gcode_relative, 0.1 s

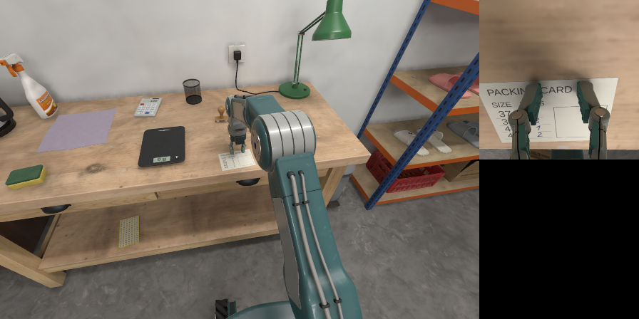R 645 94 891, 2 1 -100, 14 -99 0, 32. Base. Head -6 46. Camera 22 147 1484, 69 -7 -72, -10 -100 0

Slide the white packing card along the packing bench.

G91 G1 X-5.3 Y-0.5 Z0.8 A0.0 B0.0 C0.0 S31.6
